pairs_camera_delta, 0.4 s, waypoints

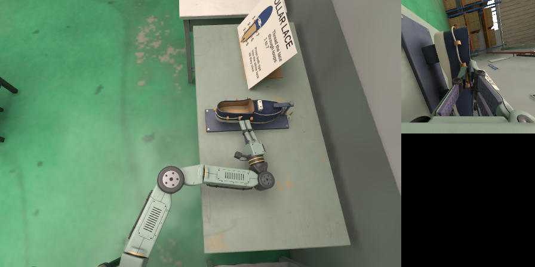R 187 -37 976, -24 -91 33, 24 -38 -89, 5. Base. Camera 1024, 0 -36 -93

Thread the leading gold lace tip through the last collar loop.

position x=-2 y=-6 z=+3 rotation rx=-0.1 ry=-0.1 rz=+0.1 grip=-5
